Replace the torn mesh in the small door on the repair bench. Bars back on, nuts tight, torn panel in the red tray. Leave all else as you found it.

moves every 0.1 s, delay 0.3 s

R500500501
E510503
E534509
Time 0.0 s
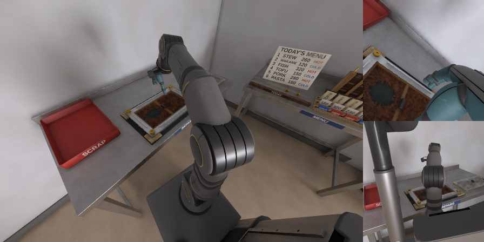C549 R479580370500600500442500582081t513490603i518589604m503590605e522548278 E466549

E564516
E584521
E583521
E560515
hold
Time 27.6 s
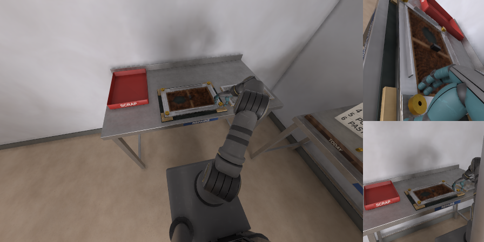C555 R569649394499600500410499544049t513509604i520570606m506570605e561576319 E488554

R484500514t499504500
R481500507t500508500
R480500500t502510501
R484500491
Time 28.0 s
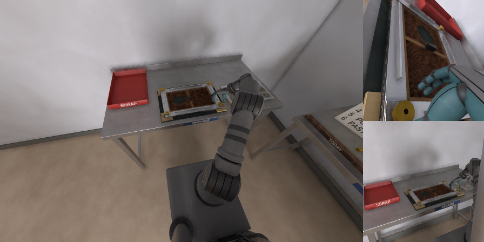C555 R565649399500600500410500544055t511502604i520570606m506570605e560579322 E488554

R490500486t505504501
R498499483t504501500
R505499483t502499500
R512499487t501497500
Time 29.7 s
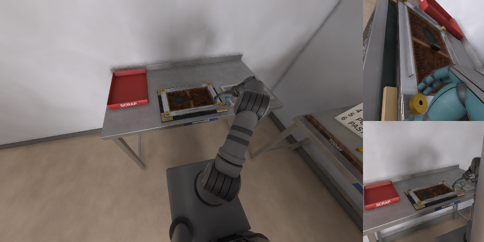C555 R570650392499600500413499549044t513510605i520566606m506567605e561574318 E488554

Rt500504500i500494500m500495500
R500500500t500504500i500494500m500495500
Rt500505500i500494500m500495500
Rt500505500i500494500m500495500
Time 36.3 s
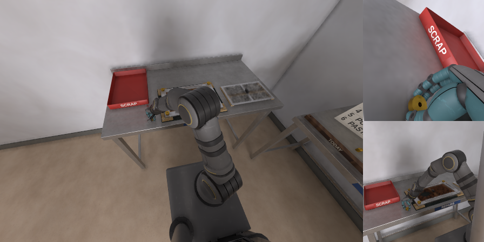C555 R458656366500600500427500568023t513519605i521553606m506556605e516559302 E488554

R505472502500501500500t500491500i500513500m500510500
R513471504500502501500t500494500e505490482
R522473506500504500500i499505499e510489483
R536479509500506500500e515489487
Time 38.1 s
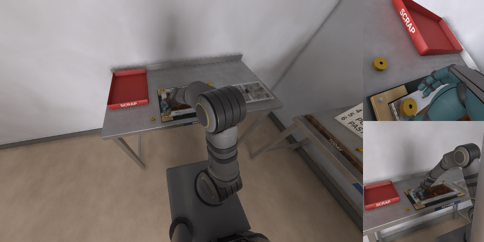C555 R482644372500600500437500578044t513511605i520567605m506568606e526552294 E488554

R502511502t500505500i500493500m500494500
R501512502t500505500i500493500m500494500
R501512502500500499500t500505500i500494500m500494500
R500510501t500505500i500493500m500494500
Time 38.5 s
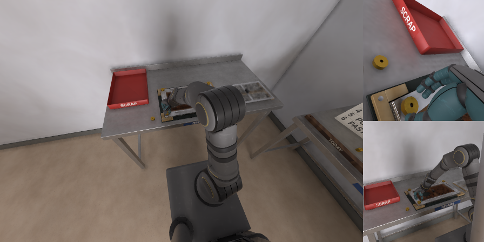C555 R482646372500600500437500578033t513516605i520562606m506562606e526553296 E488554

R501507500t500506500i500498500m500494500
R501505500t500502499i500497499m500499499
Rt501511497i499493498m499496498
Rt501519494i499488496m499492496
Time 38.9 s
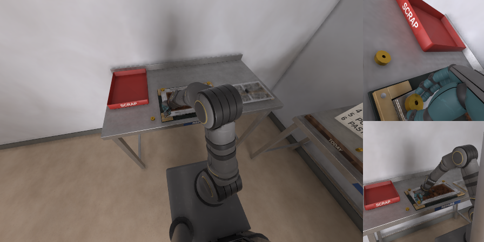C555 R482650373500600500437500578023t513521605i520557606m506555606e526554298 E488554

R501501500499498500500t502525491i498485495m499489495
R501501500499486500500m500490496
R500501500499473500500i498485495
R500501500500462500500i498485495
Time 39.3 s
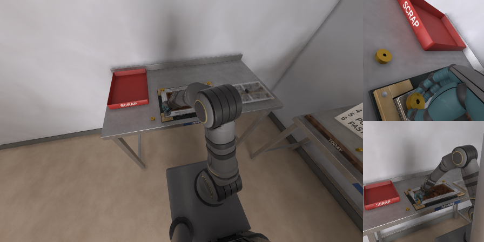C555 R482650373500600500437500577019t513523604i521556606m505554604e526554299 E488554

R500501500500455501500
R499500499500448501500
R499500499499441501500
R500500499499436500500e500531537
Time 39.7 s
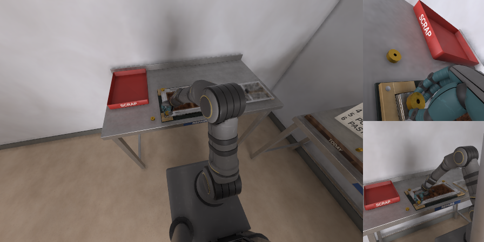C555 R482650373501600500414501552018t511524604i521556605m505554604e531557304 E488554

R501500499500438500500t506523491
R501501499500454500500
hold
hold
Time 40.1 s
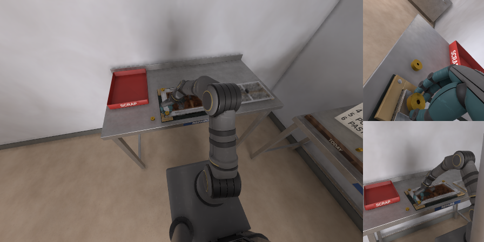C555 R482650373500600500401500487018t510524604i521555605m505554605e532565315 E488554

hold
Rt507523492i497485495
hold
R500500500t504512497i498492498m500495498
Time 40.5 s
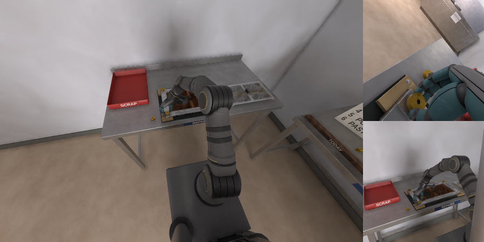C555 R482650373500600500406500465018t511523604i521555605m505554605e532570319 E488554

R497500501t499500500i501500500m500499500
R491500503t500499500i500501500m500501500
R483500505t500499500i500502500m500502500
R477500503t500500499i500503500m500503500
R473500498t500501499i500504500m500504500
R475500491t501497499i500508500m500509500
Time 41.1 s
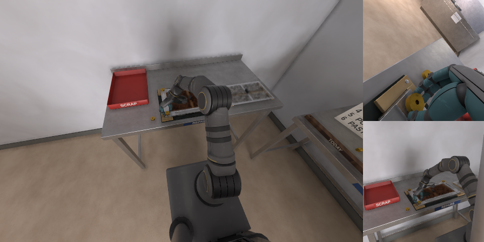C555 R480650374500600500406500466024t511518605i521556605m505554605e530571320 E488554

R480499485t503493500i499512500m500513501
R489499482t505492500
R498498481t506493500i499506500
R508499484t508495500
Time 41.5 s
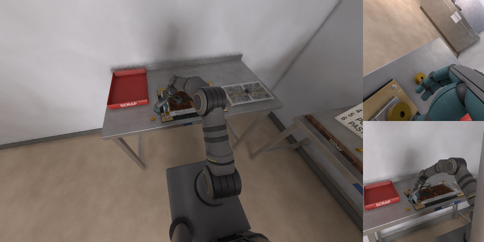C555 R472651372500600500406500465038t508512604i521564606m506563605e527572320 E488554

R516499489t510495501
R520499498t510493501
R521500506t507490501
R517500513t502489500
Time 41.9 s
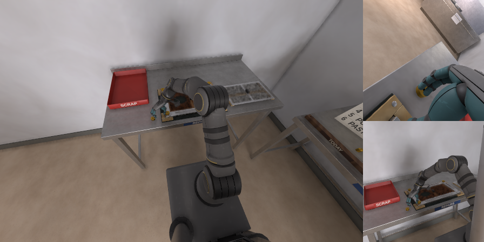C555 R472650367500600500406500465043t511514604i520570606m506569606e529568317 E488554

R510500518t498491500
R501500519t496494500
R492500516t495498500
R486500509t494501500
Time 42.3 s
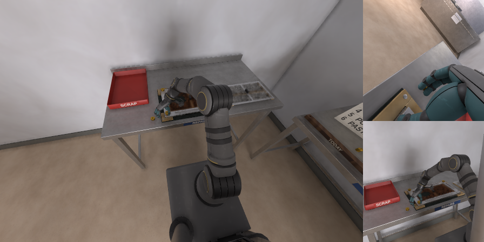C555 R477650369500600500406500466052t520505604i520570606m506569606e530568318 E488554

R482499502t494504500
R482499494t495506500
R485499488t498508500
R492499483t501510500
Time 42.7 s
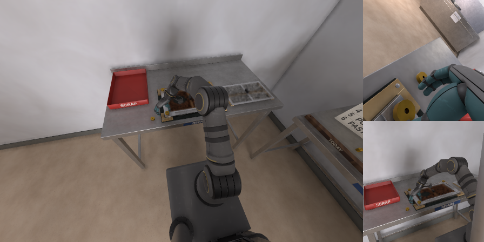C555 R474650373501600500406500466057t513500604i520570606m506569606e528572320 E488554

R500499481t504511501
R508499483t507509501
R516500488t509505501
R520500496t509500501
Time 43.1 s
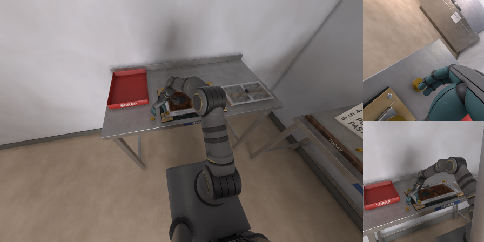C555 R471650369500600500406500465048t506509604i520570606m506569606e528570318 E488554

R521500504t507496501
R517500511t505492501
R511500518t501489501
R503501520500500500500t496487500
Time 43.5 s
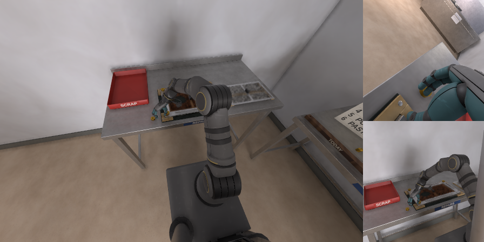C555 R475650367500600500406500465037t516520604i520570606m506569606e530567317 E488554

R494500518t493487500
R487500514t488489500
R481500506t487497500
R481500496t489503500
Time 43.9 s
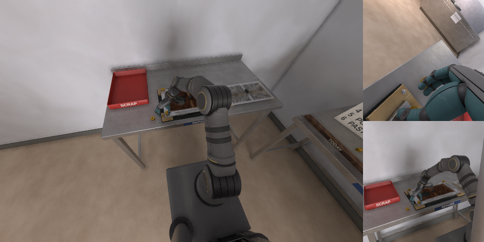C555 R477650372501600500406500466051t525506604i520570606m506569606e530570320 E488554

R484499488t491507499
R491499483t495509500
R499499481t500510500
R507499483t504508500
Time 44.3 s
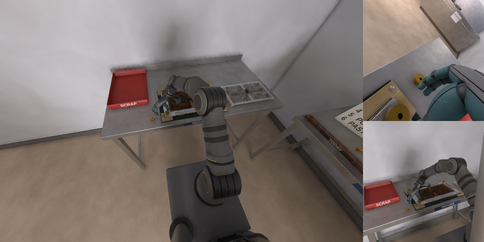C555 R472650372501600500406501465056t508500604i520570606m506569606e527572320 E488554

R514499488t508507501
R519500495t510502501
R521500503t511498502
R519501511t509492502
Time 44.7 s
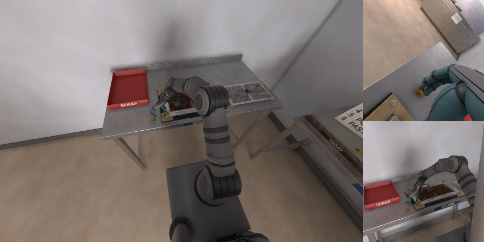C555 R472650367500600500406500465043t504514603i520570606m506569606e529568317 E488554

R514501517t507487502
R506502520t502482502
R498502520t496479501
R491502516t490477501
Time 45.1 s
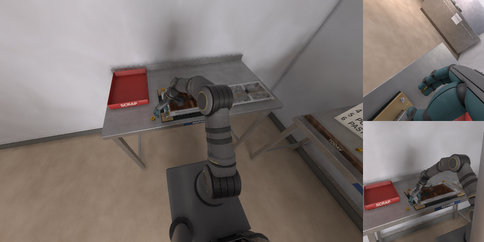C555 R477649369500600500406500465033t521524603i520570606m506569606e531568318 E488554

R486501510t483478500
R485501503t478481500
R485501497t474487500e491498497
R489500491t472499500
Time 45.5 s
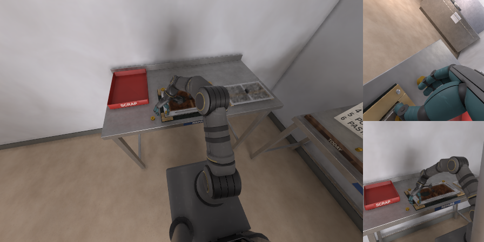C555 R474649372501600499406500466049t534508603i520570606m506569606e529571321 E488554

R494500486t474509501
R501500486t475516501
R507499489t479521501
R511499496t480524499
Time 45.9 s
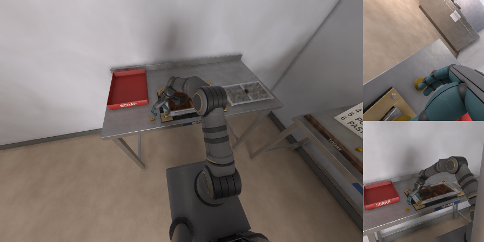C555 R472650369501600500406501467070t522487601i520570606m506569606e527569318 E488554

R514500505t482522497
R513500513t485518496
R508500518t486514497
R501500521t485510497
